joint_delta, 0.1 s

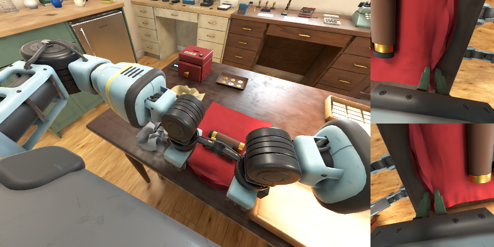R joints 125 22 -98 124 86 -83 19, 368 -45 13, 0 1 -100, 99 -12 0, 11. L joints 126 35 -99 128 86 -82 -4, 386 113 13, 0 0 -100, -99 12 0, 12. Torso joints 288. Base. Head 25 50. Camera 218 32 424, 58 27 -77, 42 -91 0

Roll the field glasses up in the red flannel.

R497501498494497502493496 L496498497490496502493495
